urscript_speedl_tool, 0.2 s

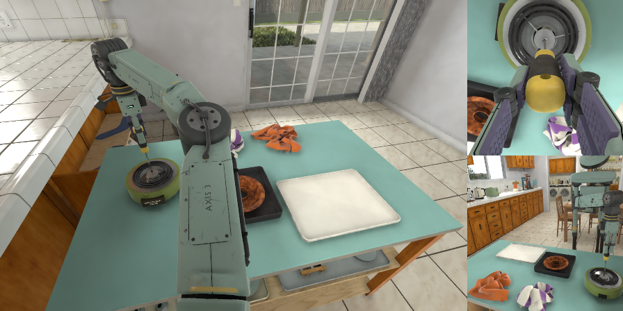R -306 392 573, 0 100 0, -49 0 87, 31. Base. Head -22 40. Camera 643, 0 64 77, 100 0 0

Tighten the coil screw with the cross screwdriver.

speedl(in_tool([-0.002, -0.009, 0.000, 0.00, 0.00, 2.14]), a=5)
rq_move(253)
set_base([0.000, 0.000, 0.00])
set_head([0.00, 0.00])
